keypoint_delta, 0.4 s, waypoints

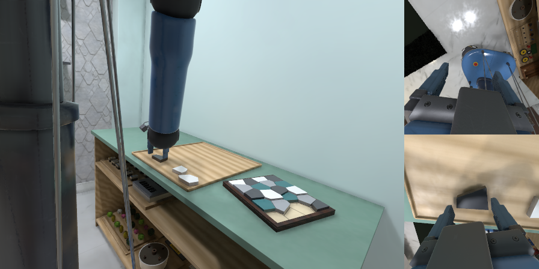R -176 332 939, 0 100 0, 88 0 -47, 79. L -533 315 732, 0 100 0, 100 0 6, 94. Base. Camera 1133, 2 23 97, 99 -11 0

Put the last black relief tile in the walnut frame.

R500513499515500492484500507 L500500500 B500500500
